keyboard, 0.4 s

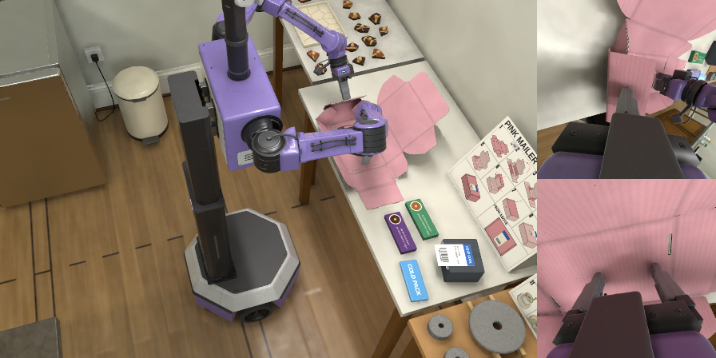R 337 1611 1270, 0 100 0, 29 0 -96, 86. L 286 1503 1452, 27 83 -48, 18 -54 -83, 0. Base. Camera 1626, 0 82 58, 100 1 0

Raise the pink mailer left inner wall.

L> d10 f7 s34 i3 j1
